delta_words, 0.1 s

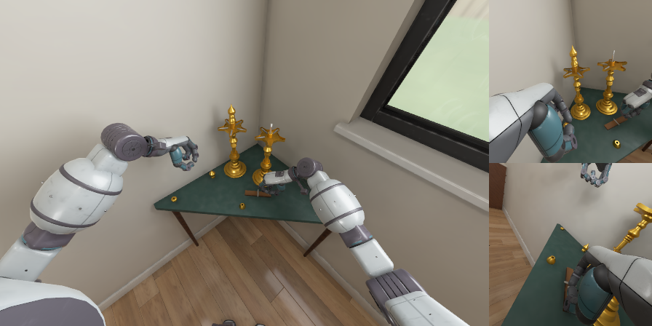R 120 742 468, -15 99 -1, -94 -14 30, 0, tips 25 47 132, 28 67 135, 9 55 88. L -198 502 446, 37 93 -6, -19 1 -98, 0, tips 24 -46 133, 27 -71 135, 9 -55 93. Base. Head 6 48. Camera 804, 0 74 67, 100 0 0

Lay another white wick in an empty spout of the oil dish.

R right 17 up 52 near 10 tipnear 3 cw 8 tipleft 1t500506497i501495497m500500496 L right 0 tipaway 0t500500500i500501500m500500499 E500500
